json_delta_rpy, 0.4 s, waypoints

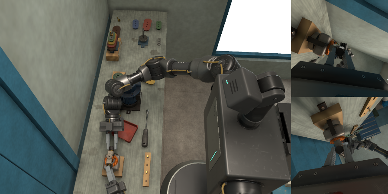R 539 -48 137, -8 90 -43, -99 -1 16, 25. L 534 63 136, 44 -90 -8, 19 1 98, 25. Base. Camera 325 388 1265, 6 -54 -84, -100 -9 -1

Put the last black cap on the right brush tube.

{"right": {"position": {"x": -1.2, "y": -3.9, "z": 0.1}, "rotation": {"roll": -0.2, "pitch": 32.6, "yaw": -0.2}, "grip": 0.00}, "left": {"position": {"x": 0.3, "y": 0.1, "z": -2.6}, "rotation": {"roll": 0.8, "pitch": -32.5, "yaw": 0.3}, "grip": 0.00}}
